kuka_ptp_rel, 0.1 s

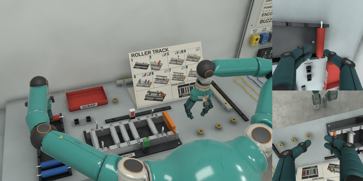R joints 125 76 -70 129 117 -93 3, 358 -155 172, 0 1 -100, 17 98 1, 35, tips 0 -26 145, 12 26 146, -12 26 146. L joints 102 76 -74 57 -83 77 4, 658 468 76, 25 -1 -97, 97 -2 25, 31, tips 0 25 145, 12 -24 146, -12 -24 147. Torso joints 405. Base. Camera -404 377 1003, 75 -25 -62, -31 -95 0

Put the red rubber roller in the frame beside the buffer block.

L: PTP_REL {A1 -0.13, A2 -0.76, A3 0.01, A4 -1.56, A5 0.06, A6 -0.13, A7 -0.90}
L: GRIP(31.1)
